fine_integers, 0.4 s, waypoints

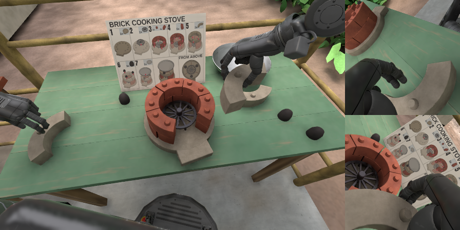R 468 -88 1030, 0 0 -100, 46 89 0, 41, tips 17 17 125, 24 72 126, 7 72 125, -10 43 56, -22 42 51. L 268 544 883, -1 0 -100, -6 100 0, 64, tips 15 -7 125, 24 -86 125, 6 -86 125, -10 -40 66, -22 -39 59. Base. Head 11 52. Camera 97 17 1342, 56 12 -82, 20 -98 -1
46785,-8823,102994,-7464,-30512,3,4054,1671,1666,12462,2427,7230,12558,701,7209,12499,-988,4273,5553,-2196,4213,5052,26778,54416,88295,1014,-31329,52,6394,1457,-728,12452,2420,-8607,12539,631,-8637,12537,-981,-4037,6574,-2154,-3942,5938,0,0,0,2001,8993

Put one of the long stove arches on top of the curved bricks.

48665,-4818,103141,-15788,-27204,114,2587,1952,5506,11247,2176,5305,12049,602,5398,11809,-1004,4254,5569,-2147,4171,5088,26749,54443,88306,1013,-31336,51,6420,1455,-754,12452,2417,-8623,12539,628,-8652,12540,-982,-4036,6583,-2128,-3938,5880,2,-21,0,1995,8993
